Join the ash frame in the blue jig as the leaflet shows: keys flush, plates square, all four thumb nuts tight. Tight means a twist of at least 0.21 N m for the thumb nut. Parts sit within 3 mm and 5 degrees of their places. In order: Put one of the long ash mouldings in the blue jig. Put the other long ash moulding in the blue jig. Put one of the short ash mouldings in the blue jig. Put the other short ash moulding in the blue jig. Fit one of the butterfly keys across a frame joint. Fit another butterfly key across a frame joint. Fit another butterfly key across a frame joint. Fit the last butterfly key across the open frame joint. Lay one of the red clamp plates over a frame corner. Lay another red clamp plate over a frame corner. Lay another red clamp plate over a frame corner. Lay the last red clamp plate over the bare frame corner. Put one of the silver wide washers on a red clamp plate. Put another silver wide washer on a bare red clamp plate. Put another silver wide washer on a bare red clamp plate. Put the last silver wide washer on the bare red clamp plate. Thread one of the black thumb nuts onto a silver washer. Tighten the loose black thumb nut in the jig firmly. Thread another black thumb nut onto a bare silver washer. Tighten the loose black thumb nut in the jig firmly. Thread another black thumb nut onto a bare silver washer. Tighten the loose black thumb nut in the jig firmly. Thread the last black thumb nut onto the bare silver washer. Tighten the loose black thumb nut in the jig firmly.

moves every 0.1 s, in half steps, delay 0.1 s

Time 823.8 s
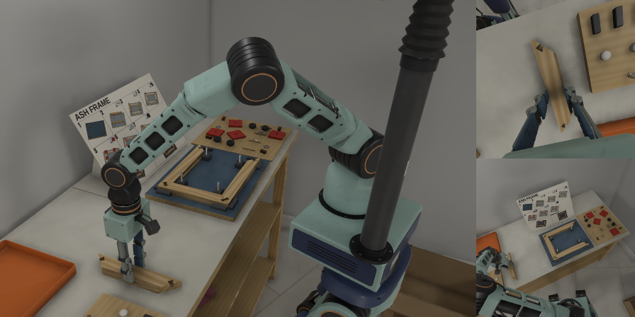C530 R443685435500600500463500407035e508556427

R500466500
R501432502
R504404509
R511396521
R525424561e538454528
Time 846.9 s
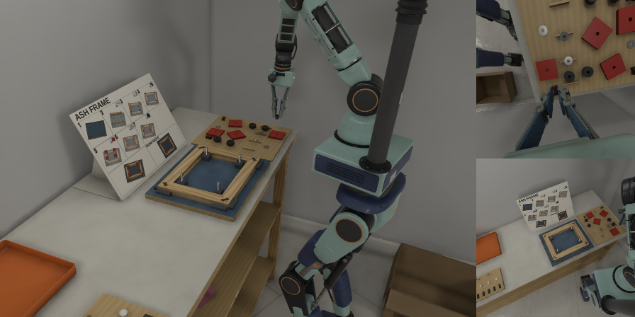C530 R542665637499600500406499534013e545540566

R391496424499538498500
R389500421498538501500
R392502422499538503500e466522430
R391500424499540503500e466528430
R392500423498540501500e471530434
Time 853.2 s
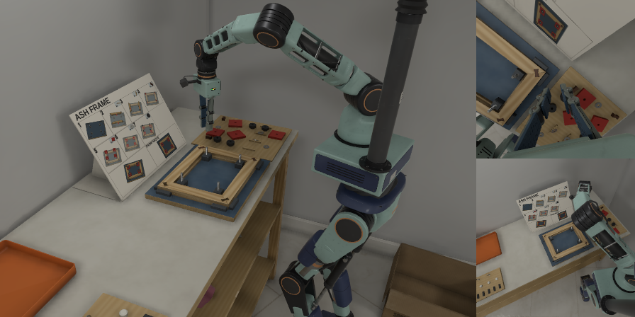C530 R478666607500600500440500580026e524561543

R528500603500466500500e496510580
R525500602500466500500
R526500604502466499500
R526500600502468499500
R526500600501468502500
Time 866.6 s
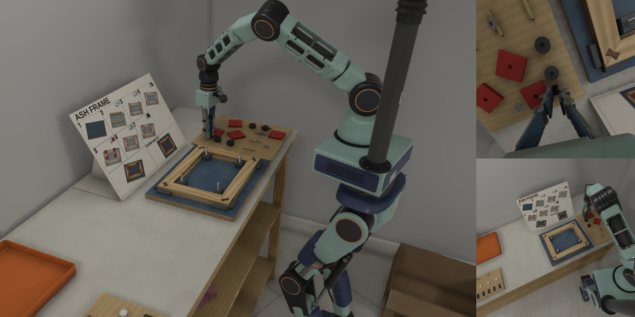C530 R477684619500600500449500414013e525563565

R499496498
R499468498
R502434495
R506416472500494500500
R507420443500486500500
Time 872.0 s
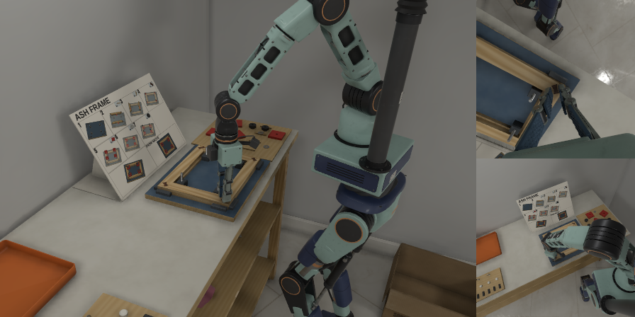C530 R496676506500600500540500408008e553540516

hold
hold
R500508500
R500514500
R500512500
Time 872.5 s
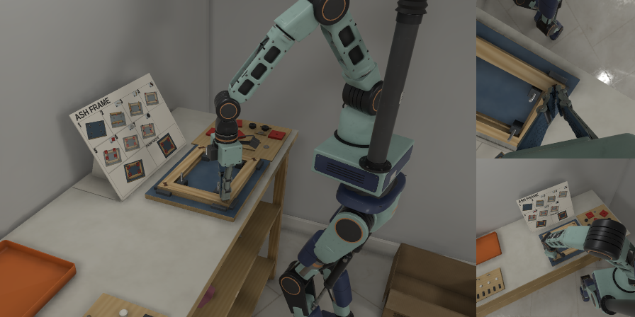C530 R496678506500600500540500408004e552540515

R500508500
hold
hold
R500476500
R500448506500500500540
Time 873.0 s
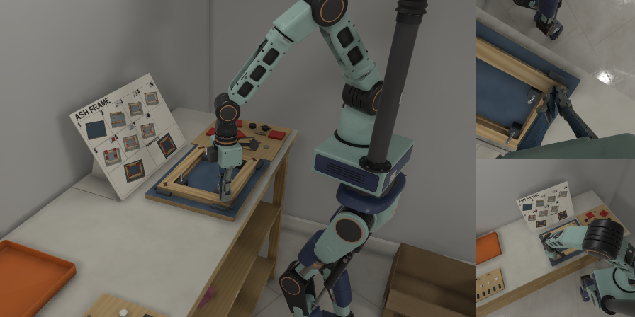C530 R496677506500600500540500408004e553540516

R505440539500500500540
R507452575499500498540e527470539
R508474596499498498540
R509492605500498500540
R509500611500500500534
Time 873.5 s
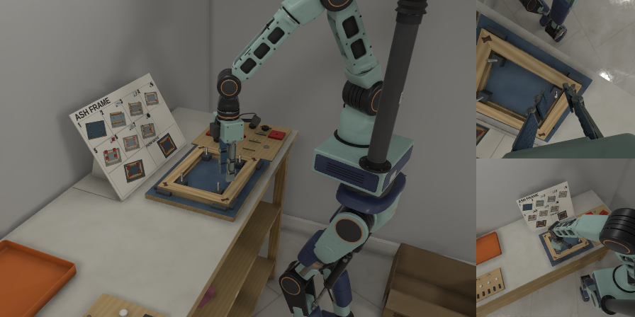C530 R497666526500600500541500409052e559532527

R510500608
R509500611
R510500608502498499500
R511500610
R511500610
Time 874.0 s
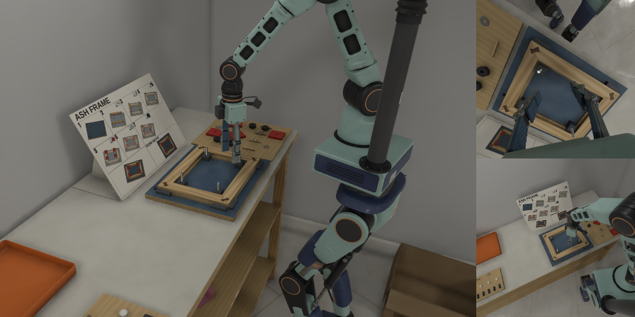C530 R500666556501600499542499409072e557531540

R509500611e487506536
R509500609
R509500609
R511500610502498499500
R511500610
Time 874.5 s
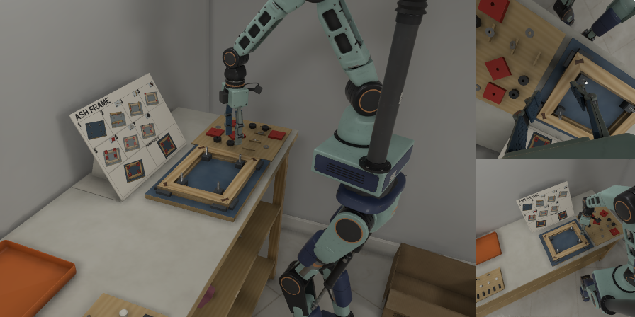C530 R502666587501600499542499409072e552534552

R510500606
R511500610
R510504608
R510510598503498501500e479524548
R507518584e478526542
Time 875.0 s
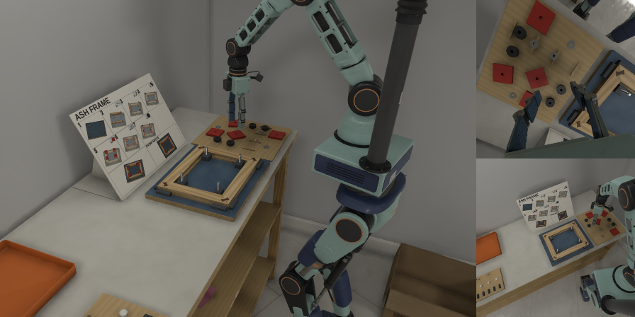C530 R504667616501600499543499410072e547539567

R505526559e480528536
R503536540
R500542520
R500544506
R501528502
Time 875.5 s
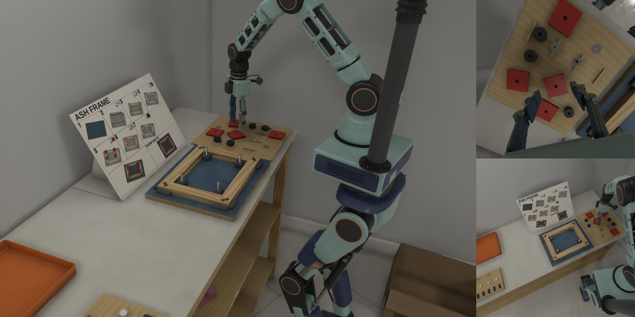C530 R505677626501600500543499410072e542546575

hold
R500500500500500500500
hold
R499502498
R498512496
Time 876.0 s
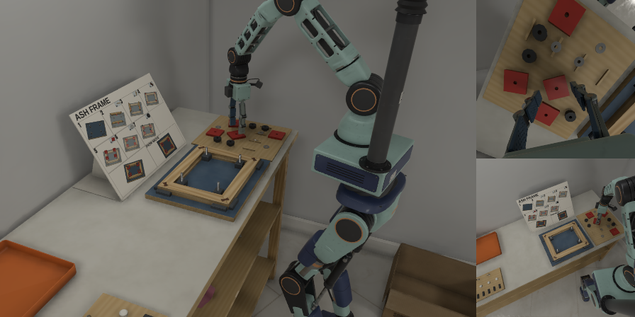C530 R505679626501600500543500410072e542547575

R496524495
R497528499
R498526501
R500516500
R500506500
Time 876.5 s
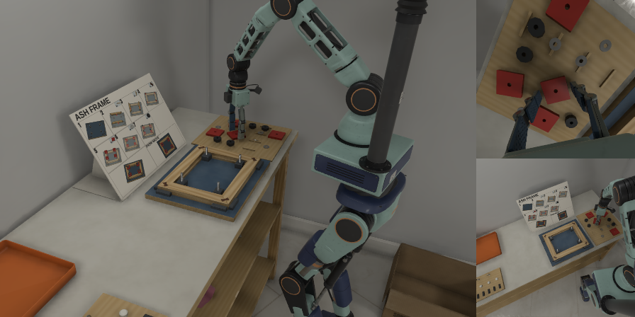C530 R504685626501600500543499410072e539550577

R500502500
hold
hold
R500498500500500500477
hold
hold
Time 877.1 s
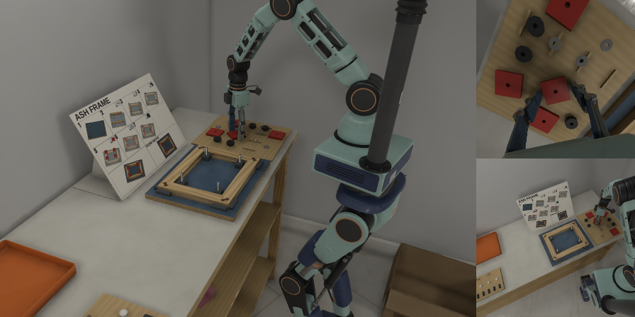C530 R504685626501600500543500410070e539550577

hold
hold
hold
R500496500
R500474500
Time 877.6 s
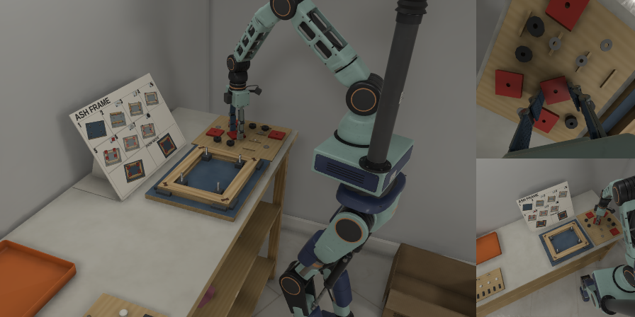C530 R504685626501600500543500410057e539550577

R499448498
R495424487498496501500
R487418475498490501500e527460461
R475440450500478500500e518470456
R460472425499470498500
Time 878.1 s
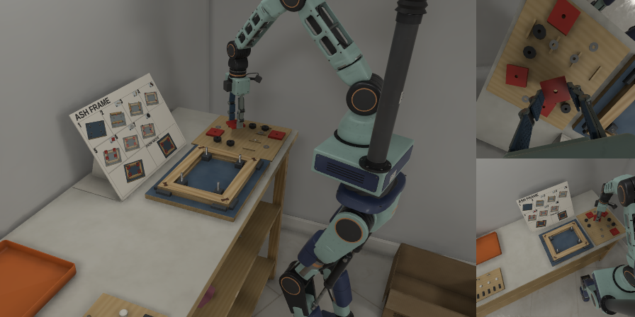C530 R502668622499600500548500412057e546541569

R454490415499466498500
R453496413500464500500
R454500415500464500500
R457502416500466500500
R453502413498464501500
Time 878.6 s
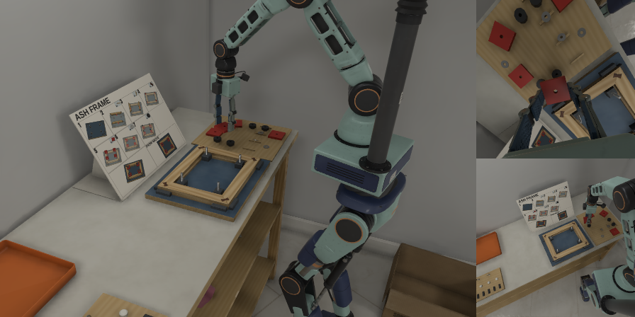C530 R490666598500600500574500433057e546539560

R455500417498466501500e489502468
R460502424498468501500
R465506430500472500500
R471512447500478500500
R478516462499484503500
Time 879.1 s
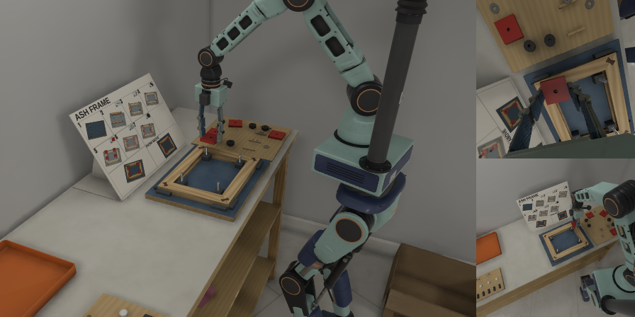C530 R480667577501600500591499458057e542541552

R489512479499490503500
hold
hold
R500498500
hold
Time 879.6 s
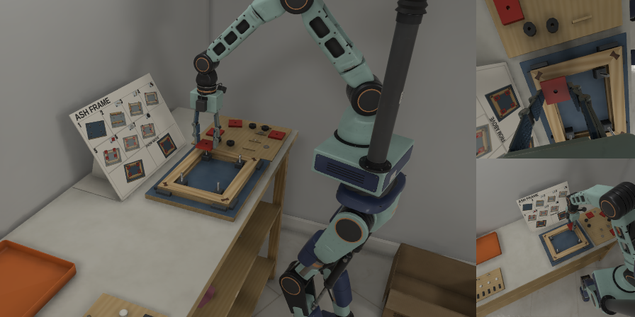C530 R478669573500600499593500464057e542541552

hold
R500502500
R501506502499500498500
R501508502
R500508500
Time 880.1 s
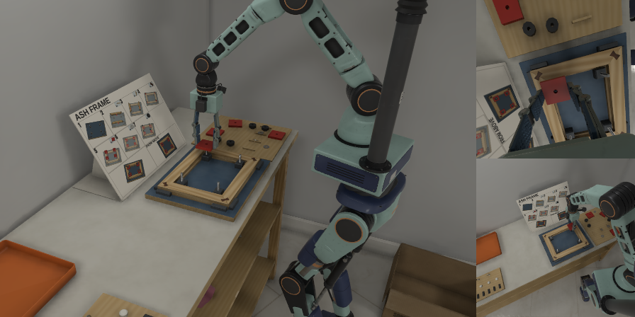C530 R478670574501600499593499464057e541542552

R500506500
R500506500
R500504500
hold
hold
